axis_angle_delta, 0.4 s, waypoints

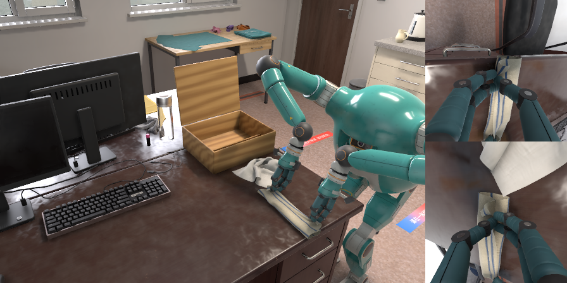R 502 -74 35, 41 0 -91, -91 -2 -41, 0, tips 0 -7 145, 12 3 147, -12 3 147. L 504 117 35, 41 0 -91, 91 0 41, 0, tips 0 4 146, 12 -7 148, -12 0 145. Base. Camera 1247 599 810, -48 -72 -51, -83 55 1

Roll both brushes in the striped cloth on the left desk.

right position: -1.1 0.0 -0.2; thumb: 0.0 1.7 -0.9; index: 0.0 -1.5 -0.8; middle: 0.0 -1.3 -0.6
left position: -1.3 0.0 -0.2; rotation: 0.36 0.91 0.18 0.1; thumb: 0.0 -1.8 -1.0; index: 0.0 1.6 -0.7; middle: 0.0 0.8 -0.4
